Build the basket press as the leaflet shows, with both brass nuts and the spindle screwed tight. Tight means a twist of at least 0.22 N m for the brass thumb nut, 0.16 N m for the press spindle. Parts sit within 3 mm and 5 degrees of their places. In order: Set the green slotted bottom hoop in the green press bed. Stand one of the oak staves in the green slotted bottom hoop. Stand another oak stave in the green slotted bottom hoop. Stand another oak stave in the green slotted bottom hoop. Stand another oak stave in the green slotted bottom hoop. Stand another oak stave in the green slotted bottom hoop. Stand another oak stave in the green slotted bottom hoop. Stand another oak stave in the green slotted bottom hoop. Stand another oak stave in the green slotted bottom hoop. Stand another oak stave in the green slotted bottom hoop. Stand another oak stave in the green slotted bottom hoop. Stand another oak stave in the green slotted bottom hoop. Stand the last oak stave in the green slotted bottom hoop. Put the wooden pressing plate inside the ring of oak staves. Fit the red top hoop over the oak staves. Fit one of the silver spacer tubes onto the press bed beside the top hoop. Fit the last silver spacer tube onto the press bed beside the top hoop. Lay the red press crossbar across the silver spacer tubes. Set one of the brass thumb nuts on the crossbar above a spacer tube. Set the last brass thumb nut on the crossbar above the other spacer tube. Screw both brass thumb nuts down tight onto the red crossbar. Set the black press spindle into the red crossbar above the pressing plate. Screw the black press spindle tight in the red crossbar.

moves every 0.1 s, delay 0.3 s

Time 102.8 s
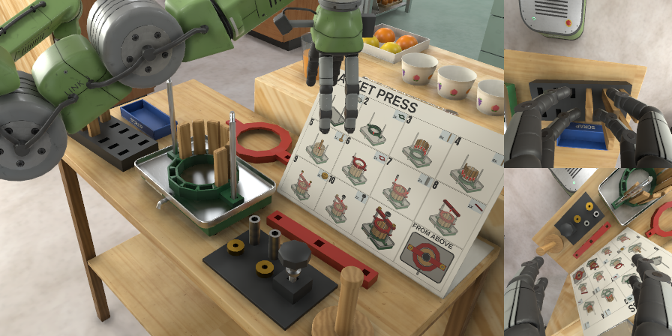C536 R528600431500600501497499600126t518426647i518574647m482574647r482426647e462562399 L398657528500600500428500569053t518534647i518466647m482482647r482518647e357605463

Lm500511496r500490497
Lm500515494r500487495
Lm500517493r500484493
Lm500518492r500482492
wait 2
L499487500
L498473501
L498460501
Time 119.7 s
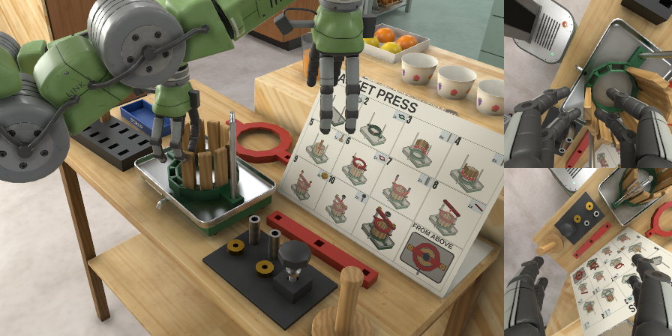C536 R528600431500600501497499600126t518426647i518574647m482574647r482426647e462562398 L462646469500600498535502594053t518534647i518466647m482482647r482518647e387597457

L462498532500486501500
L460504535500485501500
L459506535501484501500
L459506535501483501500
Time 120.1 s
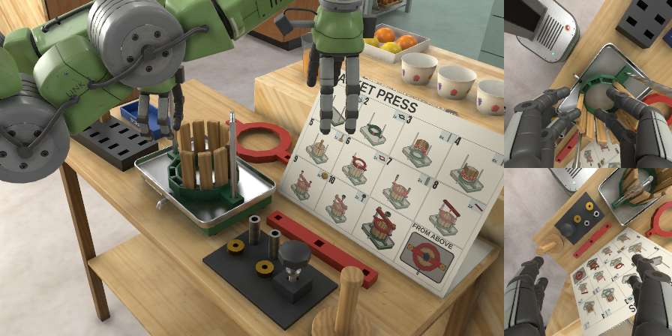C536 R528600431500600501497499600126t518426647i518574647m482574647r482426647e462562398 L453639477500600498522502598053t518534647i518466647m482482647r482518647e382594458

L460505534500484500500
L460505534500484500500
L460506534501484501500
L460505535501484501500
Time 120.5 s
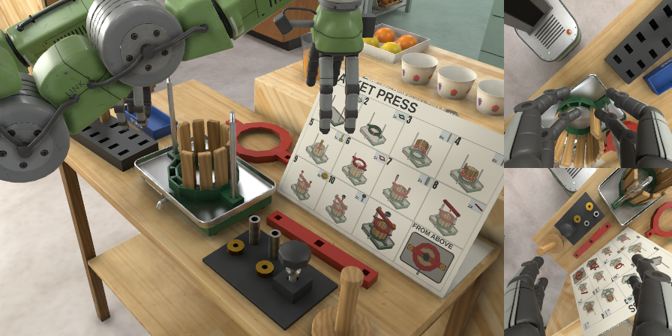C536 R528600431500600501497499600126t518426647i518574647m482574647r482426647e462562398 L436641493501600498498502600053t518534647i518466647m482482647r482518647e370596460

L460505535501484501500
L461505534501484501500
L461506534501484501500
L461505534501484501500
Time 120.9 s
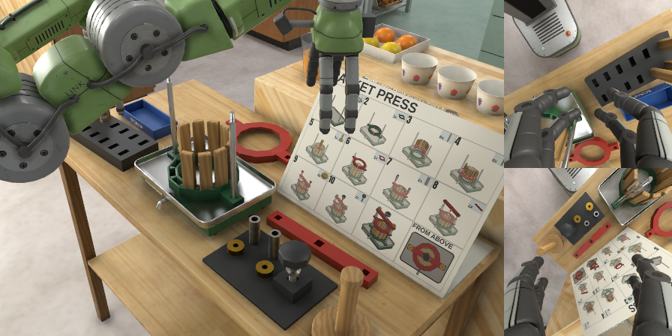C536 R528600431500600501497499600126t518426647i518574647m482574647r482426647e462562398 L420644508501600498475502597053t518534647i518466647m482482647r482518647e362598460

L461505534501484501500
L461505535501484501500
L462505535501484501500
L464505534501484501500
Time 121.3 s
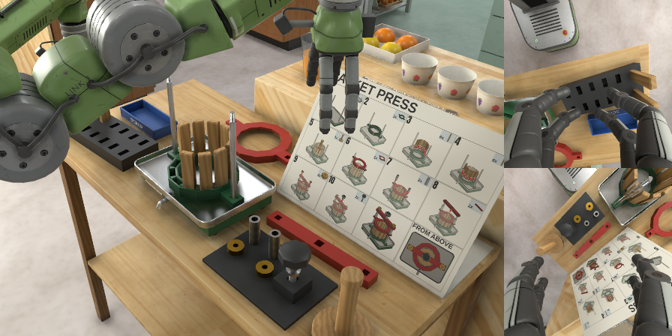C536 R528600431500600501497499600126t518426647i518574647m482574647r482426647e462562398 L403646523501600499452502588053t518534647i518466647m482482647r482518647e359599462

L467506530501486501500
L476509521501490501500
L487515511501494501500
L494518504
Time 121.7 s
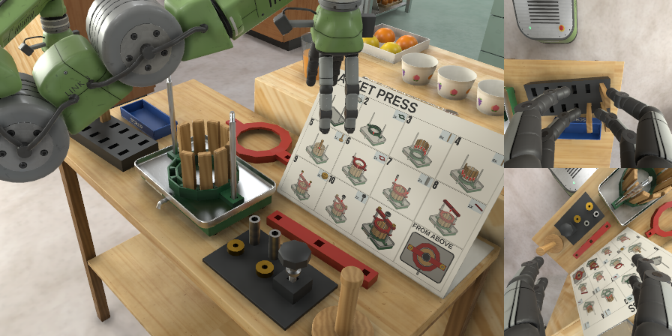C536 R528600431500600501497499600126t518426647i518574647m482574647r482426647e462562398 L388649538500600499433501574053t518534647i518466647m482482647r482518647e357599468

L498517500
L500511499
hold
hold
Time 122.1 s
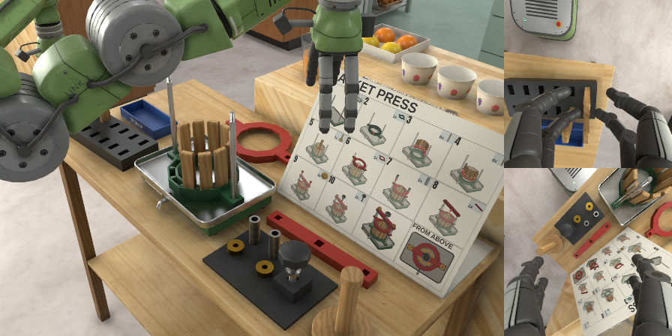C536 R528600431500600501497499600126t518426647i518574647m482574647r482426647e462562398 L383655543500600499427500569053t518534647i518466647m482482647r482518647e357601471

hold
hold
hold
L501499498
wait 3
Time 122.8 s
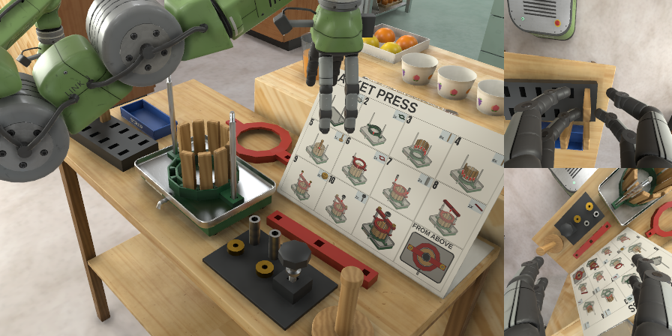C536 R528600431500600501497499600126t518426647i518574647m482574647r482426647e462562398 L383657543499600500428500569053t518534647i518466647m482482647r482518647e357603471

Lm500510499r500490499
L499500500
hold
Lm500507499r500493499
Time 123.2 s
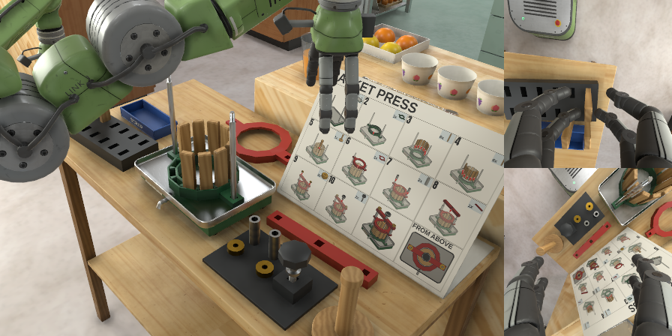C536 R528600431500600501497499600126t518426647i518574647m482574647r482426647e462562398 L383657543499600500428500569053t518534647i518466647m482482647r482518647e357603471

Lm500511498r500489498
Lm500512498r500488497
Lm500513497r500486496
Lm500516494r500484494
Lm500517492r500482492
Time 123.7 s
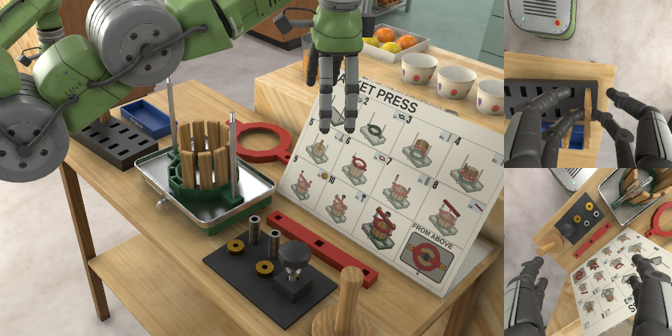C536 R528600431500600501497499600126t518426647i518574647m482574647r482426647e462562398 L383657543500600500428500569053t518534647i518466647m482488648r482512648e357603471

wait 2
L499489499
L500476498
Re501499501 L500462499e502489504
L500455499
L502461497500502500500
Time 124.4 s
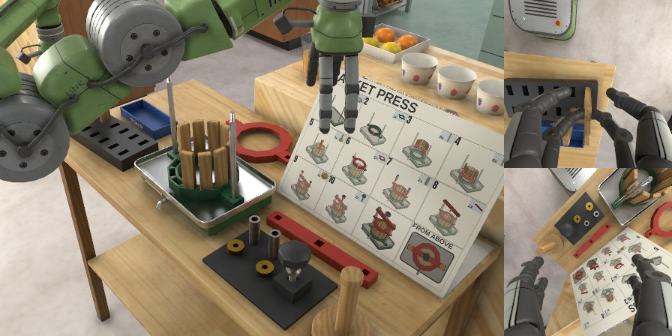C536 R528600431500600501497499600126t518426647i518574647m482574647r482426647e462562398 L383654543500600500428500569053t518534647i518466647m482489648r482511648e357602471

L507474492500506500500
L517487482499513500500
L527495473499519500500
L533499468499523500500
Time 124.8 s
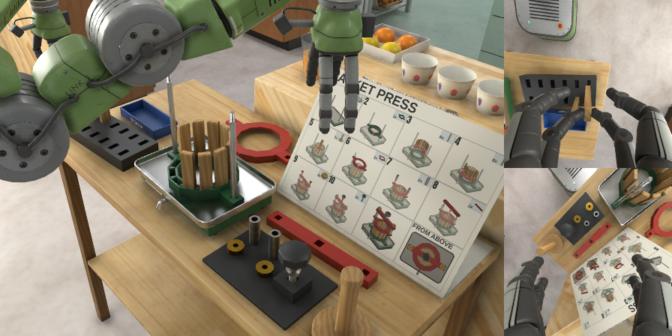C536 R528600431500600501497499600126t518426647i518574647m482574647r482426647e462561398 L384638542500600500429500571053t518534647i518466647m482489648r482511648e357596472

L535499466500525500500
L535500465500525500500
L536500465499525499500
L537499466499525499500
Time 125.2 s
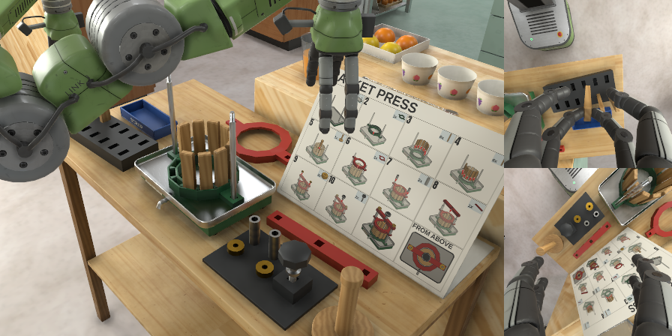C536 R528600431500600500497500600126t518426647i518574647m482574647r482426647e462561398 L396636530499600500453500588053t518534647i518466647m482489648r482511648e358594467

L537499466499525499500
L537499466499525499500
L537499466499525499500
L538500466499525500500
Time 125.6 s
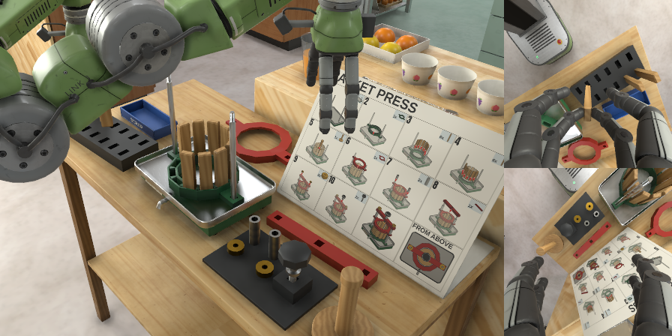C536 R528600431500600501497499600126t518426647i518574647m482574647r482426647e462561398 L412636515499600501488499599053t518534647i518466647m482489648r482511648e360595462

L538500466500525500500
L538499466500525499500
L538499466499525499500
L539499466499525499500e522494498
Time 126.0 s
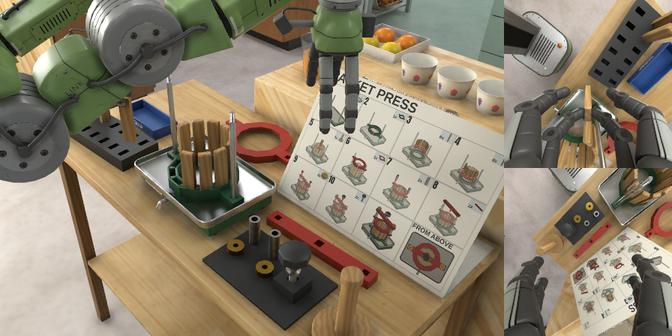C536 R528600431500600501497499600126t518426647i518574647m482574647r482426647e462561398 L428636500499600500525500597053t518534647i518466647m482489648r482511648e365595461

L539499466499525499500e524494497
L535500469500523499500
L530503474500519499500
L519509483499512498500
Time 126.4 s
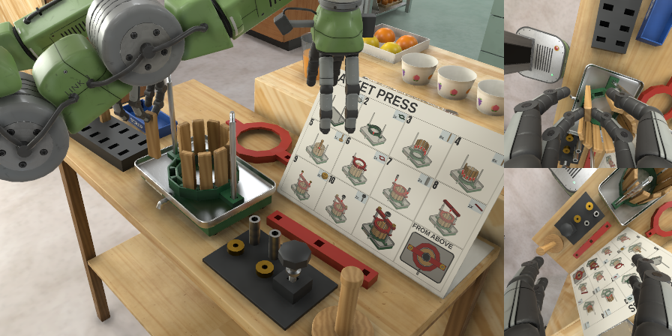C536 R528600431500600501497499600126t518426647i518574647m482574647r482426647e462561398 L445636485499600500559501581053t518534647i518466647m482489648r482511648e374594460

L509513492499506498500
L501509498
L499503500
hold
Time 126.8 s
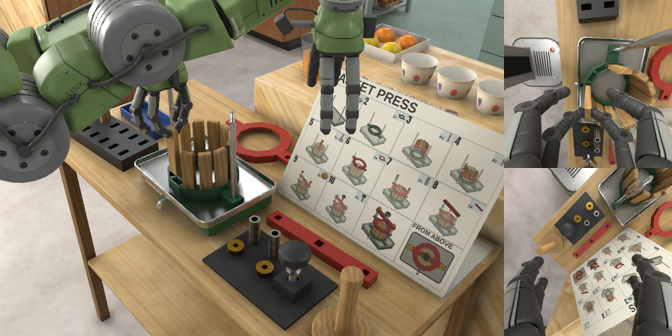C536 R528600431500600501497499600126t518426647i518574647m482574647r482426647e462561398 L456639475499600500577501564053t518534647i518466647m482489648r482511648e383594458

hold
hold
hold
L498499500
L497499501
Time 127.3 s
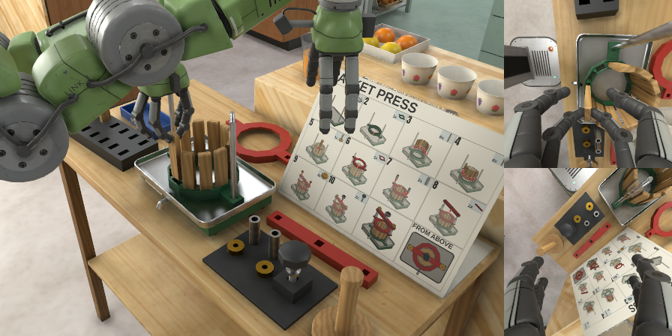C536 R528600431500600501497499600126t518426647i518574647m482574647r482426647e462561398 L457640475500600500577500563053t518534647i518466647m482489648r482511648e383596458

hold
hold
hold
L499505500
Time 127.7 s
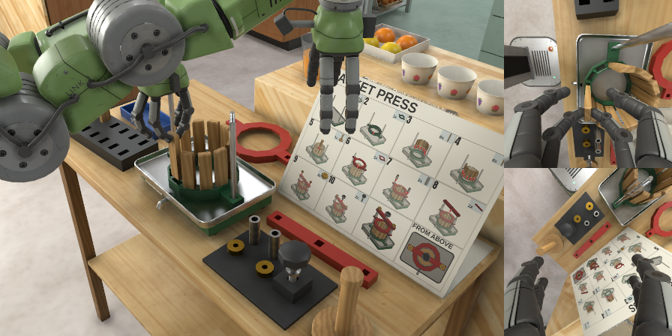C536 R528600431500600501497499600126t518426647i518574647m482574647r482426647e462561398 L457640475500600500577500564053t518534647i518466647m482489648r482511648e383596458

L499510501501500501500
L499512501
L499513500
L499513499
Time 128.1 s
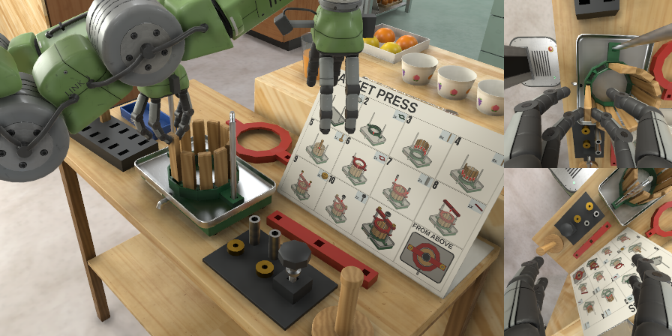C536 R528600431500600501497499600126t518426647i518574647m482574647r482426647e462561398 L456642475500600500577500564053t518534647i518466647m482489648r482511648e383596458

L498513500
L499508500
hold
hold
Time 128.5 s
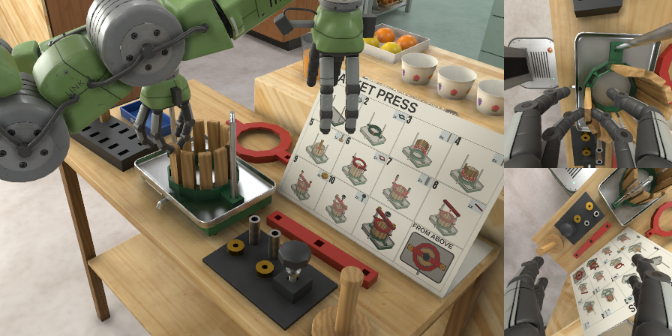C536 R528600431500600501497499600126t518426647i518574647m482574647r482426647e462561398 L457648476499600501577500564053t518534647i518466647m482489648r482511648e383599458

Lm500494500r500506500
Lm500490500r500510500
Lm500490500r500510500
hold
Lm500500499r500500499
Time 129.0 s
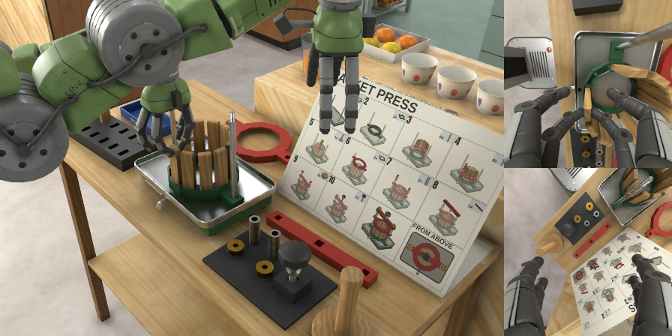C536 R528600431500600501497499600126t518426647i518574647m482574647r482426647e462561398 L457649476499600501577500563053t518534647i518466647m482488648r482512648e383600458

Lm500503499
Lm500503499r500497499
hold
hold
L498488500
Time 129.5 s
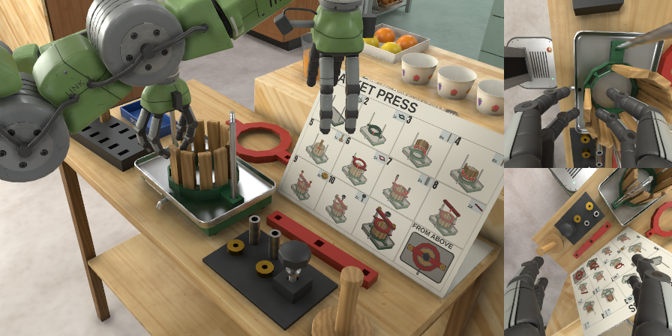C536 R528600431500600501497499600126t518426647i518574647m482574647r482426647e462561398 L457649476499600501577500564053t518534647i518466647m482481647r482519647e383600458

L496477502500499500500
L488474507500494500500
L479478514500488500500
L469488522500482500500
L461498528499477500500
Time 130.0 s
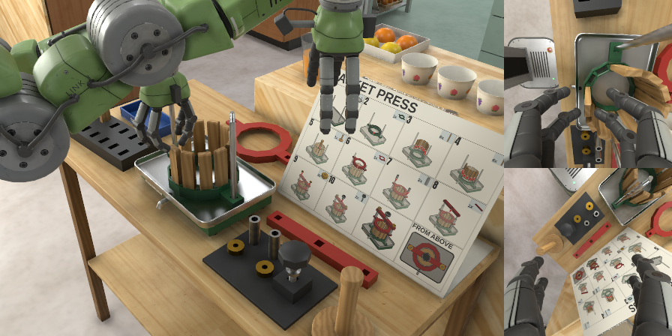C536 R528600431500600501497499600126t518426647i518574647m482574647r482426647e462561398 L456645476499600501577500564053t518534647i518466647m482482647r482518647e383598458

L458504531499474501500
L459506532500474501500
L461506533501474501500
L463506535501473501500
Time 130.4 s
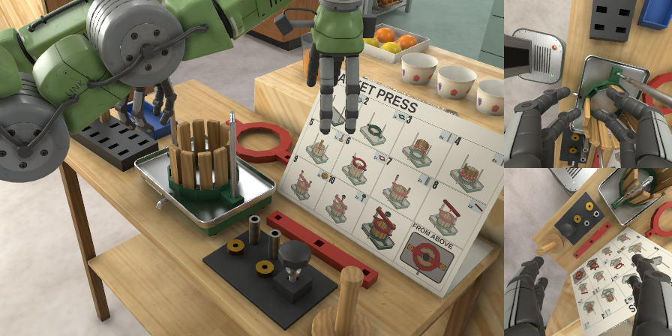C536 R528600431500600501497499600126t518426647i518574647m482574647r482426647e462561398 L445639485500600500559500581053t518534647i518466647m482482647r482518647e374595459

L465507536500473501500
L468506538500474500500
L471506540501474500500
L474506541501473500500
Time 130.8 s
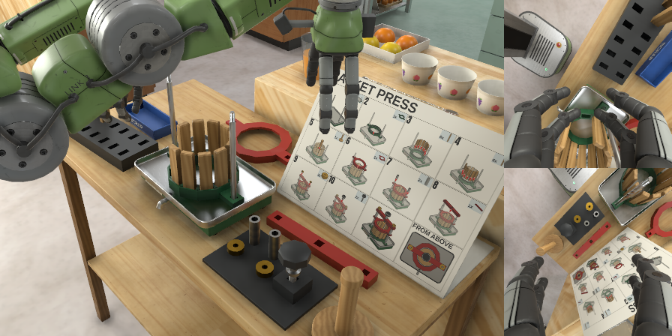C536 R528600431500600501497499600126t518426647i518574647m482574647r482426647e462561398 L428642499499600500523500597053t518534647i518466647m482482647r482518647e365596459

L475506541501473501500
L476505541501474501500
L477505542501474500500
L477505542501474500500
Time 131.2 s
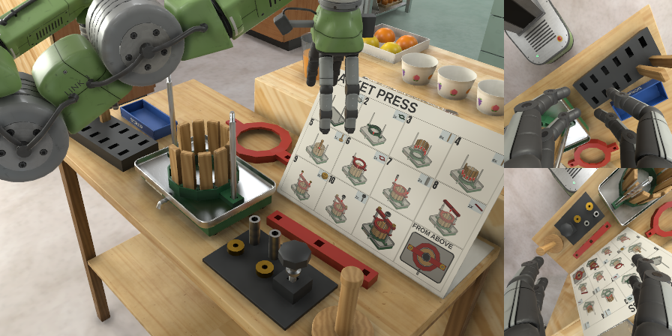C536 R528600431500600501497499600126t518426647i518574647m482574647r482426647e462561398 L416645516500600499483501599053t518534647i518466647m482482647r482518647e362596463

L478506540501475500500
L481506537502478500500
L487510525502485500500
L493515513501492500500
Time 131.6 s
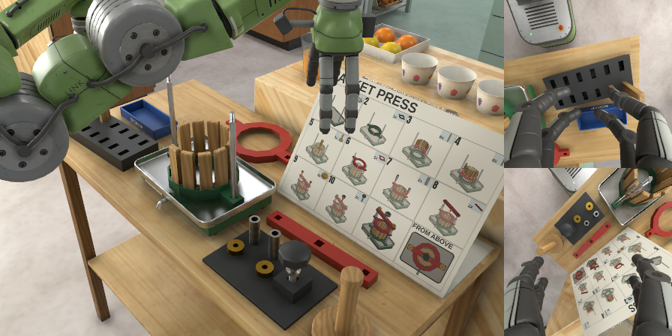C536 R528600431500600501497499600126t518426647i518574647m482574647r482426647e462561398 L407647535500600499447501585053t518534647i518466647m482482647r482518647e364595472

L498518504501497500500
L500517500
L500510498
hold
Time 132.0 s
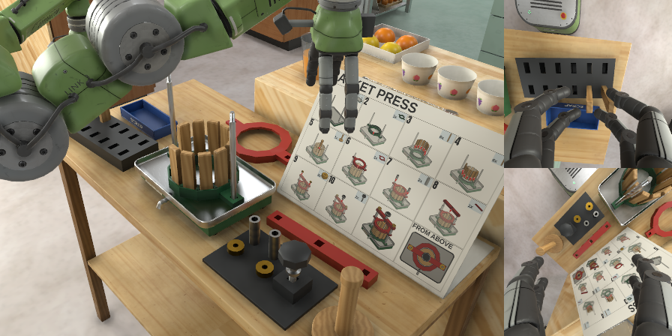C536 R528600431500600501497499600126t518426647i518574647m482574647r482426647e462561398 L401652546500600499428501570053t518534647i518466647m482482647r482518647e364596479

hold
hold
Le502506503
hold
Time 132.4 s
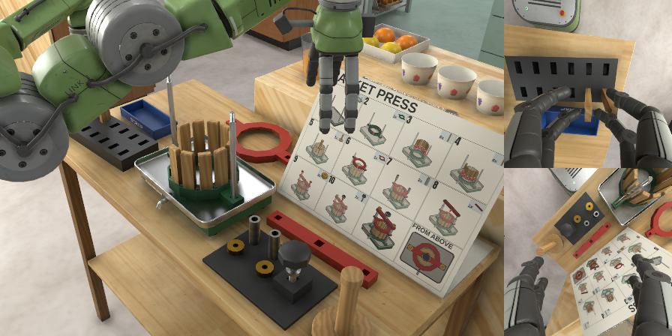C536 R528600431500600501497499600126t518426647i518574647m482574647r482426647e462561398 L401657546500600500428500569053t518534647i518466647m482482647r482518647e364598478

hold
Lm500509500r500492500
Lm500510500r500490500
Lm500509499
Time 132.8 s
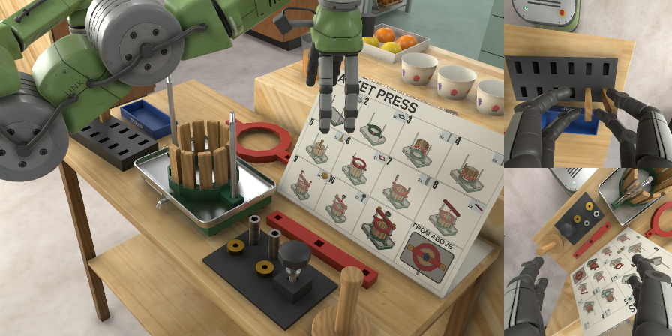C536 R528600431500600501497499600126t518426647i518574647m482574647r482426647e462561398 L401657547500600500428500569053t518534647i518466647m482482647r482518647e364599478

Lm500507499r500493499
Lm500510497r500490497
Lm500514495r500487495
Lm500517493r500484493
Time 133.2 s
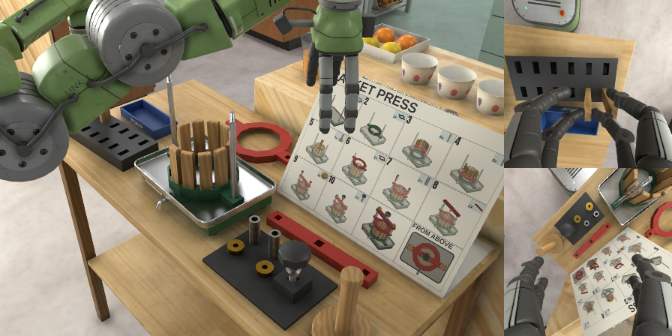C536 R528600431500600501497499600126t518426647i518574647m482574647r482426647e462561398 L401657547500600500428500569053t518534647i518466647m482488648r482512648e364599478

Lm500518492r500482492
L499500500
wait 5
L500500498
hold
L500500499
hold
hold
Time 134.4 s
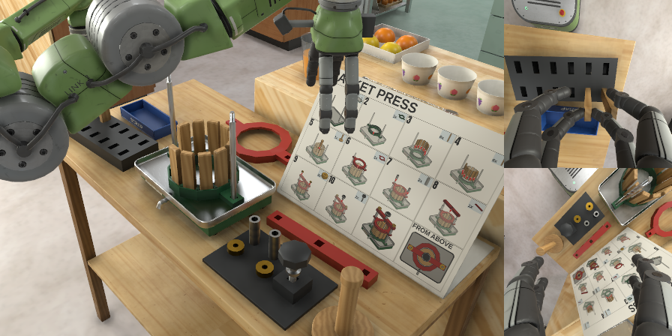C536 R528600431500600501497499600126t518426647i518574647m482574647r482426647e462561398 L401657546500600500428500569053t518534647i518466647m482489648r482511648e364599478

L499488500
L498474500
L498459500
L500453499
L502462493500498500500
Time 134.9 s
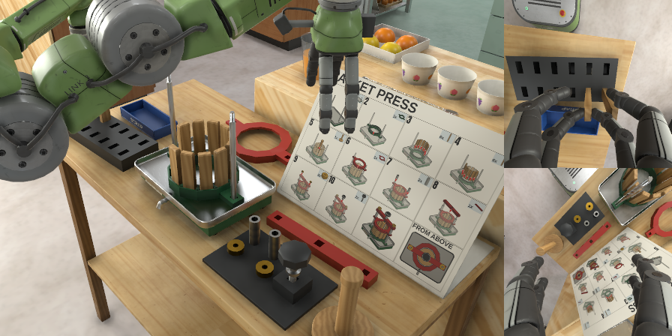C536 R528600431500600501497499600126t518426647i518574647m482574647r482426647e462561398 L401655546500600500428500569053t518534647i518466647m482489648r482511648e364598478

L506476484499495500500e502490494
L514489468499490500500e500497483
L520496455500486500500e498503475
L524499448500484500500
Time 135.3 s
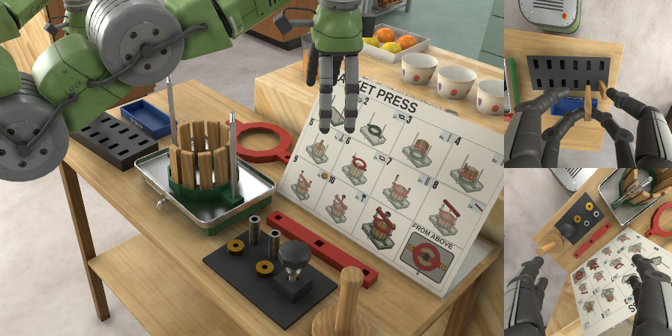C536 R528600431500600501497499600126t518426647i518574647m482574647r482426647e462561398 L401638546500600501427499568053t518534647i518466647m482489648r482511648e365590478

L526500447499483500500
L530500449499483500500
L533500451499483500500
L536500453499482500500
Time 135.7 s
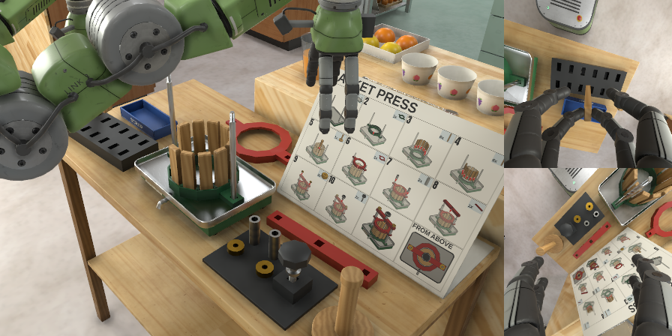C536 R528600431500600500497500600126t518426647i518574647m482574647r482426647e462561398 L409636529500600501416499554053t518534647i518466647m482489648r482511648e363591468

L539500456499482499500
L542500458499483499500
L543499459499483499500
L544499459499483499500
